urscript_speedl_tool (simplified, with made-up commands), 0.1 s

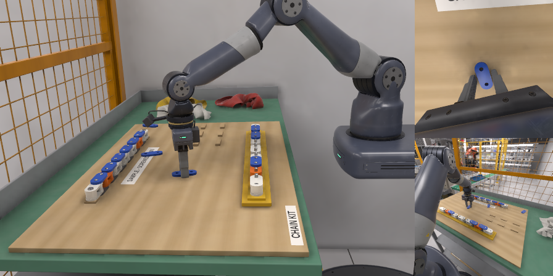R -81 397 1038, 0 100 0, -13 0 99, 36. Base. Camera 422, -1 29 96, 100 5 0

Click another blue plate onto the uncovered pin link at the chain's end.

speedl(in_tool([0.001, -0.009, 0.007, 0.00, 0.08, 0.03]), a=5)
rq_move(255)
set_base([0.000, 0.000, 0.00])
